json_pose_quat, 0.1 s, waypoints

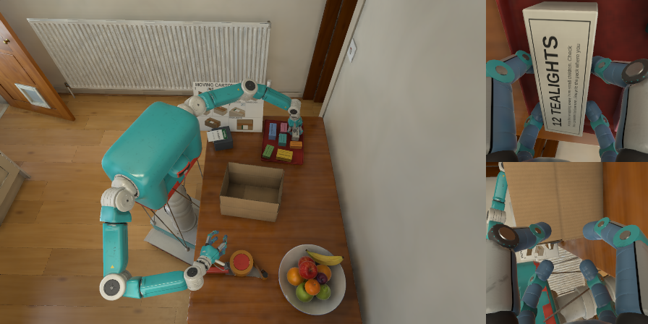R 425 -182 911, 1 94 -34, -70 -24 -67, 44, tips 0 -29 124, 29 0 123, 0 28 123, -29 0 124. L 489 672 774, 16 12 -98, -42 -89 -18, 57, tips 0 35 123, 36 0 123, 0 -36 123, -34 0 123. Base. Camera 682 -514 2129, -23 50 -83, 90 44 1
{"right": {"position": [0.425, -0.182, 0.911], "rotation": [0.533, -0.756, 0.313, 0.216], "gripper": 0.044, "thumb": [0.000, -0.029, 0.124], "index": [0.029, 0.000, 0.123], "middle": [0.000, 0.028, 0.123], "ring": [-0.029, 0.000, 0.124]}, "left": {"position": [0.489, 0.672, 0.774], "rotation": [0.077, -0.970, 0.222, -0.063], "gripper": 0.057, "thumb": [0.000, 0.035, 0.123], "index": [0.036, 0.000, 0.123], "middle": [0.000, -0.036, 0.123], "ring": [-0.034, 0.000, 0.123]}, "base": [0.000, 0.000, 0.000]}

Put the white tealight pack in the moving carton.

{"right": {"position": [0.425, -0.182, 0.910], "rotation": [0.536, -0.755, 0.309, 0.218], "gripper": 0.043, "thumb": [0.000, -0.029, 0.123], "index": [0.028, 0.000, 0.123], "middle": [0.000, 0.029, 0.124], "ring": [-0.029, 0.000, 0.123]}, "left": {"gripper": 0.039, "thumb": [0.000, 0.004, 0.108], "index": [-0.008, 0.000, 0.098], "middle": [0.000, 0.007, 0.099], "ring": [0.007, 0.000, 0.099]}, "base": [0.000, 0.000, -0.001]}
